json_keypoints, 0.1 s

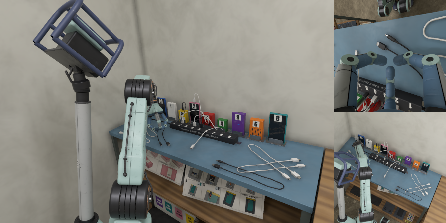R 382 234 69, -18 -42 -89, 56 70 -44, 15, tips 0 -15 133, 13 8 132, -13 8 133. Base. Camera -293 -459 527, 69 64 -34, 65 -75 -11
{"arm": {"points": [403.8, 284.4, 175.8, 371.9, 222.1, 76.8, 391.3, 246.2, 61.4], "thumb": [0.0, -15.3, 132.5], "index": [13.3, 7.6, 132.4], "middle": [-13.2, 7.6, 132.9]}, "base": [0.0, 0.0, 0.000]}

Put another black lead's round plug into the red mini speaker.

{"arm": {"points": [403.4, 299.9, 152.3, 361.1, 231.9, 61.2, 376.6, 256.6, 42.2], "index": [13.3, 7.4, 132.2], "middle": [-13.4, 7.8, 133.0]}, "base": [-0.1, 0.0, 0.000]}
